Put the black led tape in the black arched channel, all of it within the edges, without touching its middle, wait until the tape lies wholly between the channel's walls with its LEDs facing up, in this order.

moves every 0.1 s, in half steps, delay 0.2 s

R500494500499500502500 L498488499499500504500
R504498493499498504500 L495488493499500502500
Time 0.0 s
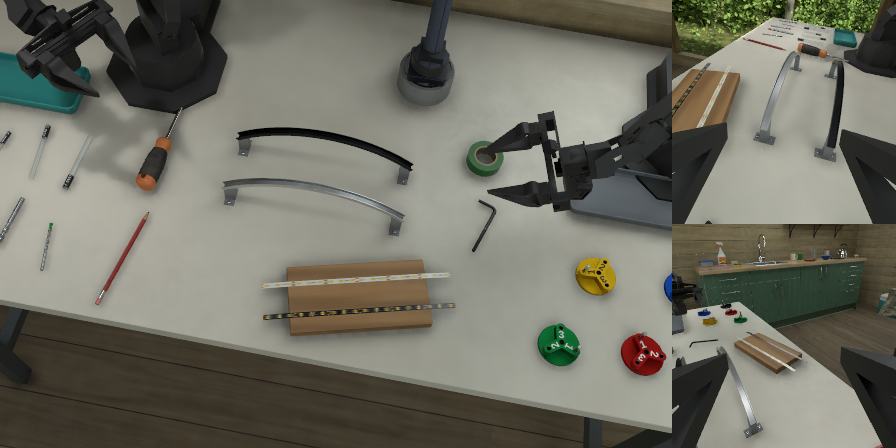C561 R435705418574509434434491425066 L570735402406533502501498600066

R513502482502496507500 L493486484498498499500
R530510462505490515500 L489486470499498492500
R548520438509486523500 L485486453497498485500
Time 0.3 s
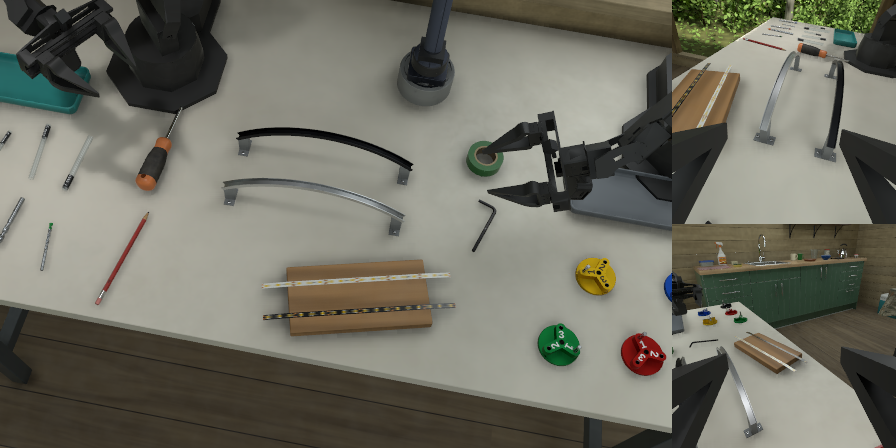C561 R435705418574509434434491425066 L570735402406533502501498600066

R566532420510480532500 L482490438497498479500
R578542406513476537500 L482494426495496475500
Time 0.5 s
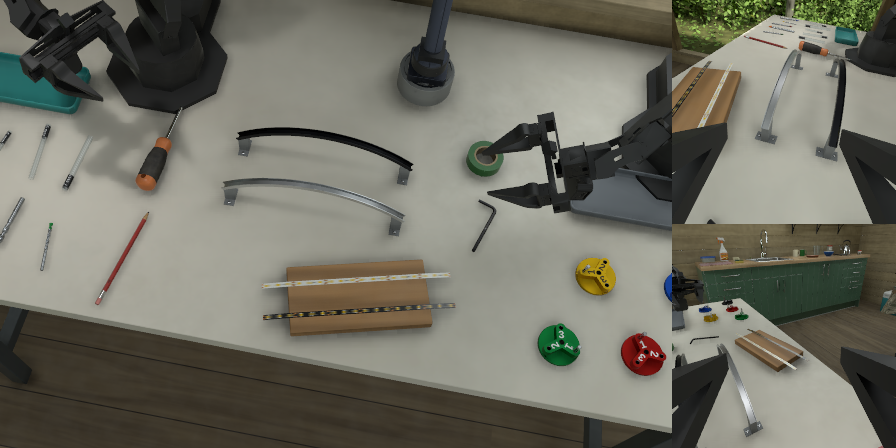C561 R436706416575511435436491424066 L570735401406535502501498600066

R589550400513472540500 L480500419495496472500
R596556395514470541500 L479502416495496469500
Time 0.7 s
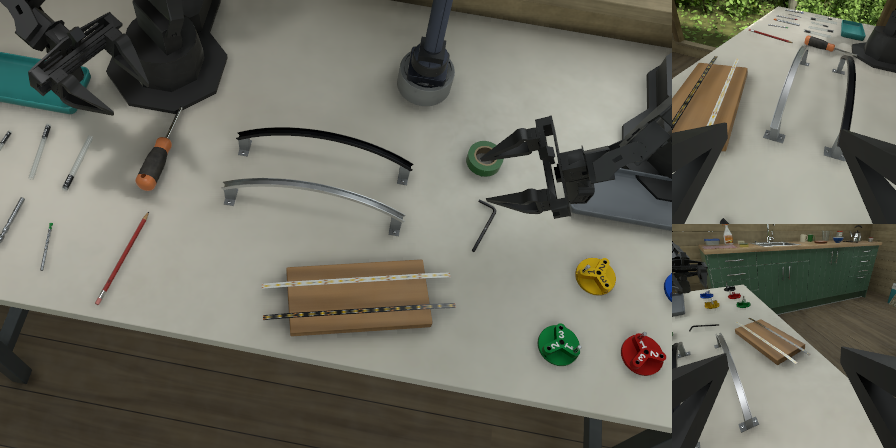C561 R441708410577519439440489421066 L569734397409540502500497600066

R598558392513470543500 L479508416495498469500
R599560390513470543500 L478512418495498469500
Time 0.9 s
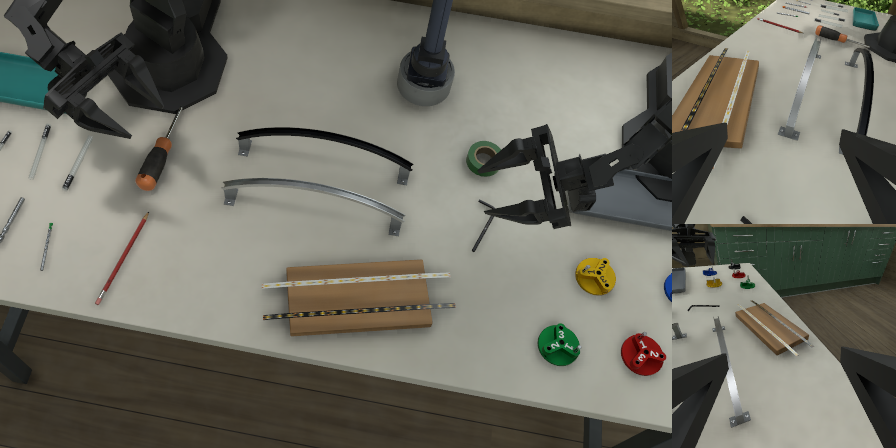C561 R447712403579530446447487416066 L567735391412547501499497600066

R598560392512470542500 L478518421495500469500
R597562393512470542500 L480522425496500468500
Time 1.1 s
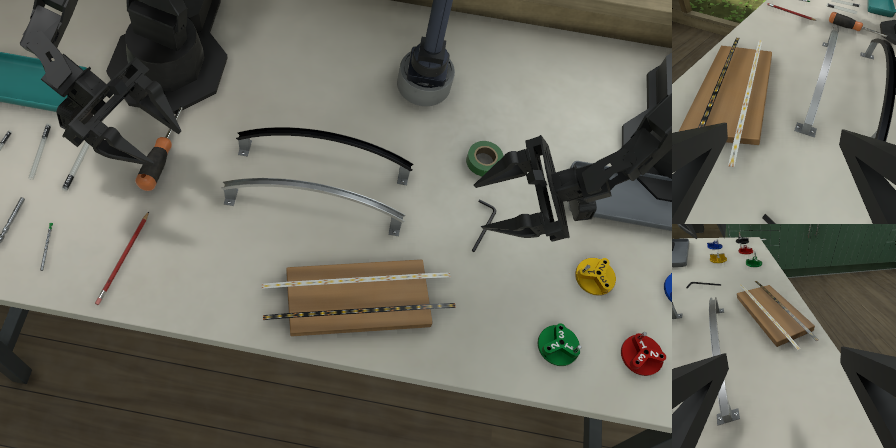C561 R454717395579541454456485411066 L566736386416555500498496600066

R594566396512472542500 L483528428496500468500
R593570398512472542478 L485532429496498468478
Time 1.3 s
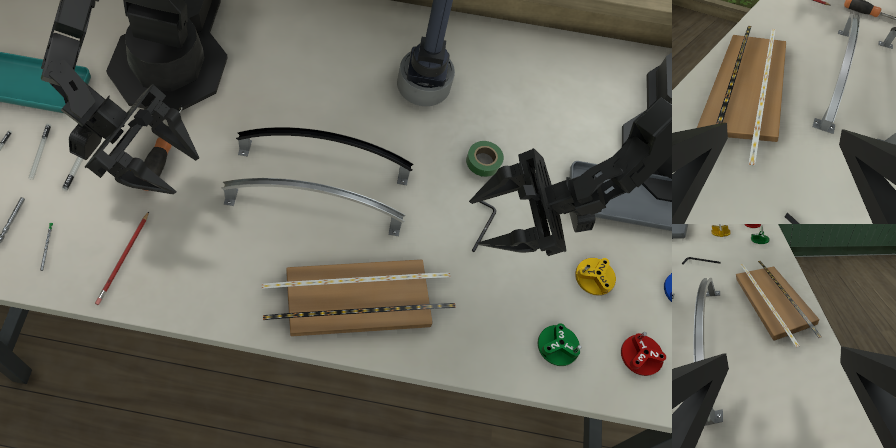C561 R462722387577552462465485408066 L564738380422562499497497600066

R588576401513470540500 L485538434495498469500
R584582406513470540500 L486544443496498470500
